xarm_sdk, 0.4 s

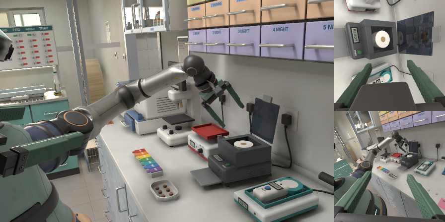R 297 -70 1355, -14 97 -21, 93 5 -35, 80. L 395 619 1173, 40 46 -79, 61 50 61, 80. Camera 573 -313 1456, -39 88 -27, 92 39 -7
right.set_servo_cartesian([296.9, -69.7, 1355.2, -120.9, -65.7, 36.6])
right.set_gripper_position(850)
left.set_servo_cartesian([394.7, 619.0, 1173.4, 142.2, -4.5, 133.1])
left.set_gripper_position(850)

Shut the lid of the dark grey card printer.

right.set_servo_cartesian([297.0, -69.6, 1355.1, -120.9, -65.7, 36.5])
left.set_servo_cartesian([428.7, 650.6, 1170.5, 138.7, -4.6, 133.4])
